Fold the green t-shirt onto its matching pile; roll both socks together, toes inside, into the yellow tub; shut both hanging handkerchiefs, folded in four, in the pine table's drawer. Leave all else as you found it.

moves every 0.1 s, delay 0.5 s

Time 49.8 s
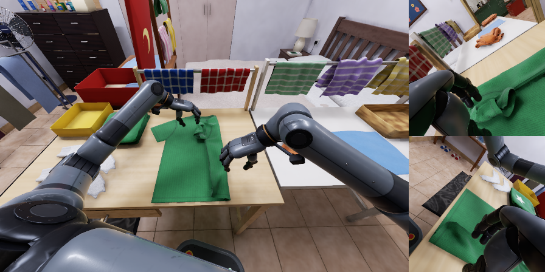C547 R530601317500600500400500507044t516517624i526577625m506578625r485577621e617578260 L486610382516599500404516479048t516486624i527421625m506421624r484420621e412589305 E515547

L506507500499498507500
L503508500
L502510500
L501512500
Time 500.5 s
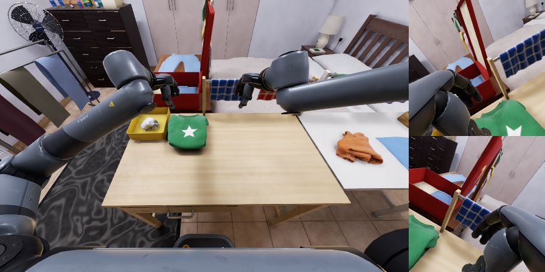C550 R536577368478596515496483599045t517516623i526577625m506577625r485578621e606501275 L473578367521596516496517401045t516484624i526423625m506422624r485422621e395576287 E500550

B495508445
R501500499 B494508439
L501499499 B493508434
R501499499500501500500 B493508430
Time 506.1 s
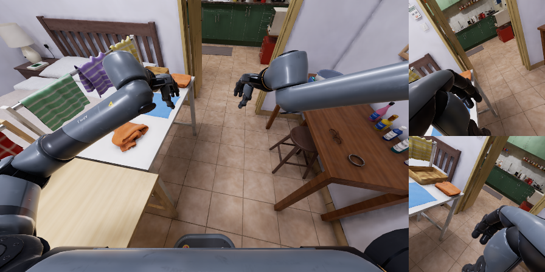C550 R535577368478596515497484599045t517516623i526577625m506577625r485578621e606501275 L473578367522596516496517401045t516484624i526423625m506422624r485422621e395576287 E500550

R499499499 B506500570
B506500574
B507500577
L499500500500499500500 B508500579
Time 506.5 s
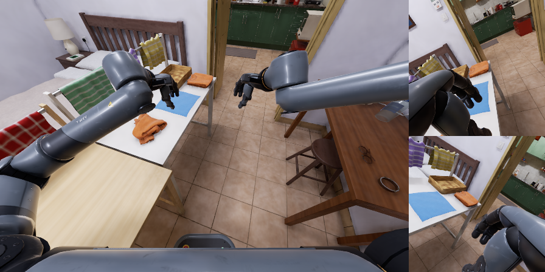C550 R535577368478596515496484599045t517516623i526577625m506577625r485578621e605501276 L472578367522596516496517402045t516484624i526423625m506422624r485422621e394576287 E500550

B508500581
B507500583
B507500584
B508500584
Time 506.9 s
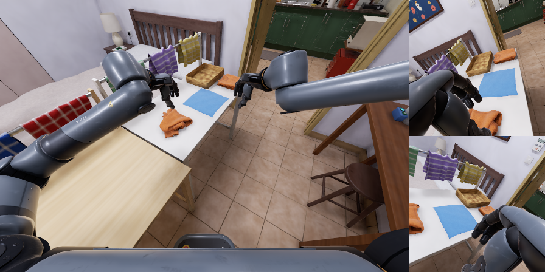C550 R535577368478596515496484599045t517516623i526577625m506577625r485578621e605501276 L472578367522596516496517402045t516484624i526423625m506422624r485422621e394576287 E500550

B508500582
B507500581
R500500500 B507501580
B507501577
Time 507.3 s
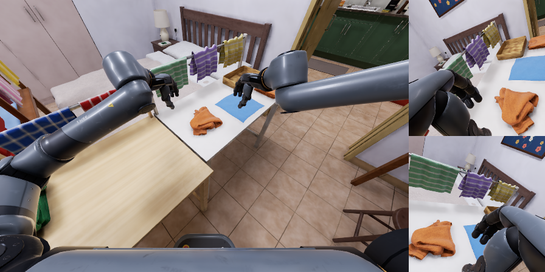C550 R535577368478596515496484599045t517516623i526577625m506577625r485578621e605501276 L472578367522596516497517401045t516484624i526423625m506422624r485422621e394576286 E500550

B507500573
B507500569
B506500566
B506500562
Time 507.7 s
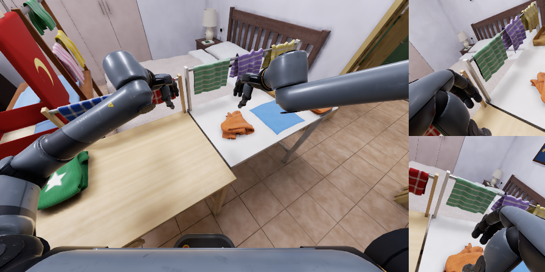C550 R535577368478596515496484599045t517516623i526577625m506577625r485578621e606501276 L472578367522596516497517401045t516484624i526423625m506422624r485422621e394576287 E500550

B505500556
B505500550
R501499499 L501500499 B504500543
L502500500 B504500537
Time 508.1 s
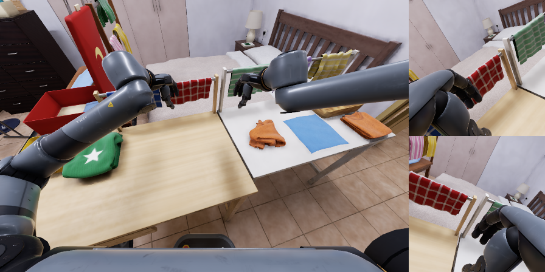C550 R535577368478596515496484599045t517516623i526577625m506577625r485578621e606501276 L472578367522596516497517401045t516484624i526423625m506422624r485422621e395576287 E500550

R502500500 B503500531
L501499500 B502500524
L501499499500501500500 B501500517
R501500499 L501499499 B501500510
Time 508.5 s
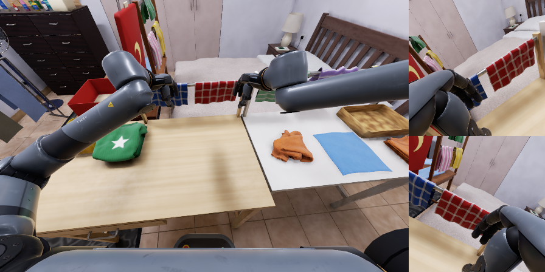C550 R535577368478596515496484599045t517516623i526577625m506577625r485578621e606501276 L472578367522596516497517401045t516484624i526423625m506422624r485422621e395576287 E500550

hold
R501500499
hold
hold
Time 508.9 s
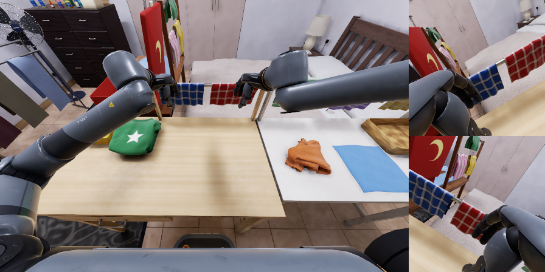C550 R535577368478596515496484599045t517516623i526577625m506577625r485578621e606501276 L473578367522596516497517401045t516484624i526423625m506422624r485422621e395576287 E500550

L500500500
hold
hold
R497500505500501500500 L498500505
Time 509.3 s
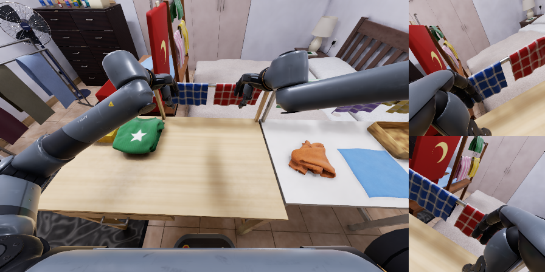C550 R536577368478596515496484599045t517516623i526577625m506577625r485578621e606501276 L473578367522596516496517402045t516484624i526423625m506422624r485422621e395576287 E500550

R492499510501502500500e494502512 L495499511501499500500
R485499518501502500500e491506520 L491498519
R479499525501502500500e487510527 L487498527
R474499533501503500500e481512532 L483498535501499500500
R471499537501503500500e473509533 L481498539
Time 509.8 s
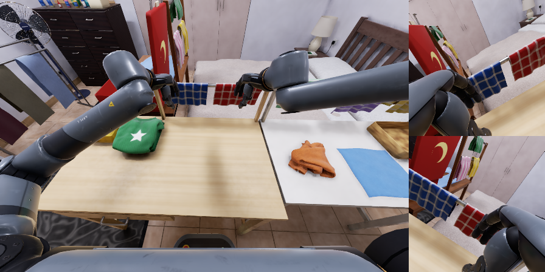C550 R536577368478596515496484599045t517516623i526577625m506577625r485578621e606501276 L473578367522596516496517402045t516484624i526423625m506422624r485422621e395576287 E500550

R468498539501502500500e465504532 L481498542501499500500
R467496541502502500500e460503530 L480497544
R468496541502502500500e458506528 L480496543501499500500
R470497539502503500500e459509524 L481497541
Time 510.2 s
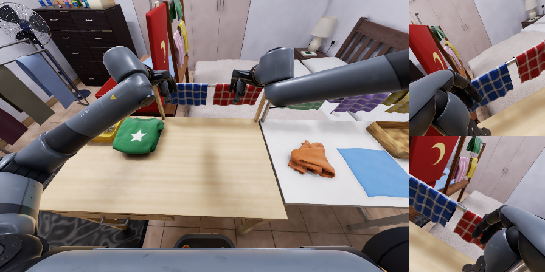C550 R530577376479596516499483599045t517516623i526577625m506577625r485578621e602504284 L469577375522596516497517402045t516484624i526423625m506422624r485422621e396575289 E500550

R474497536502503500500e462511520 L484497537502499500500
R478497531502502500500e466512517 L486497533
R484497523502502500500 L490498525502499500500
R490498516502503500500 L494499516
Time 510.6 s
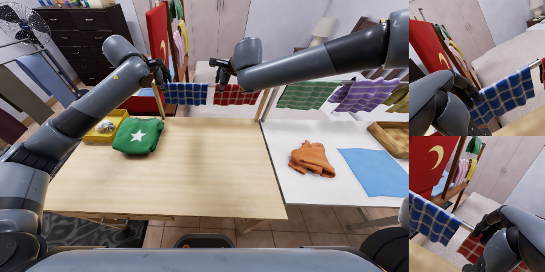C550 R516576393479596518503482598045t517516623i526577625m506577625r485578621e587506298 L461576394521596517498518402045t516484624i526423625m506422624r485422621e400572295 E500550

R496503510 L498504509501499500500
R500508506 L500509505
R501510504 L500511503
R500510502 L500510502
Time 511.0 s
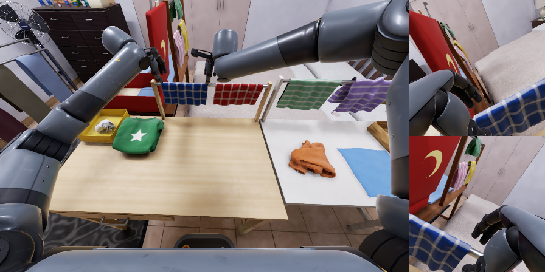C550 R504575408480596519506481598045t517516623i526577625m506577625r485578621e570510307 L454575410522596518499519402045t516484624i526423625m506422624r485422621e406567301 E500550

R500507500 L500507501
hold
hold
hold
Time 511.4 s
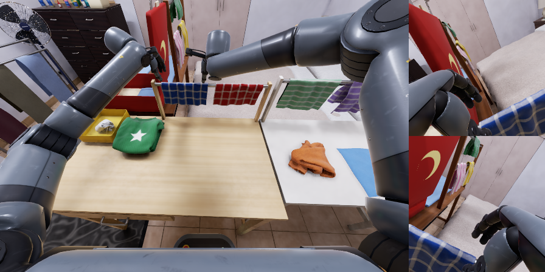C550 R502577414480596521509480598045t517516623i526577625m506577625r485578621e565514310 L452577416522596519500520402045t516484624i526423625m506422624r485422621e409567304 E500550

hold
R500503503t500501500i500499500r500499500 L501503503t500499500r500501500
R500508506 L502507507
R500512508t500505500i500497500m500499500r500499500 L503511509t501495500i500503500m500501500r500501500
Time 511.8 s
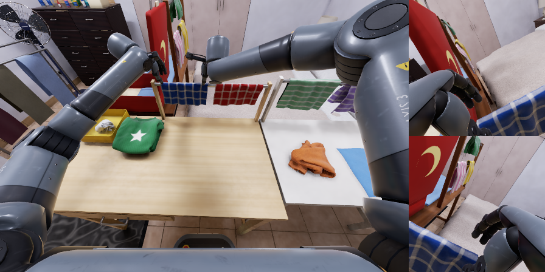C550 R502580414480596521509480598045t517516623i526577625m506577625r485578621e565516311 L452580416522596520500520402045t516484624i526423625m506422624r485422621e409568303 E500550

R500513508t500502500i500498500m500498500r500498500 L503513509t500498500i500502500m500502500r500502500
R499512506t500503500i500498500e493507503 L502513506t500497500i500502500m500501500
R500510503t500501500m500498500r500497500 L501511502t500499500i500501500m500502500r500502500
R500509501t500502500i500498500m500499500 L499510500t500497500i500502500m500501500
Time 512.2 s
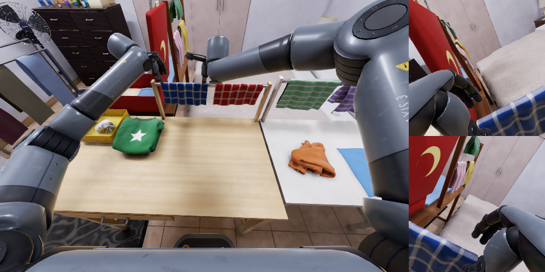C550 R502580415480596522509480598045t517516623i526577625m506577625r485578621e565516311 L452580417521596520500520402045t516484624i526423625m506422624r485422621e409568304 E500550

R500508500t500506499i500496499m500498499r500498500 L500508501t500494499i500504500m500502500r500502500
R500506500t500501500i500499500m500499500 L501506501t500499500i500501500m500501500r500502500
R501505501t500504500i500498500m500498500 L500505501t500496500i500502500m500502500
Rt500498501i500501501m500499501 Lt500503500i500499500
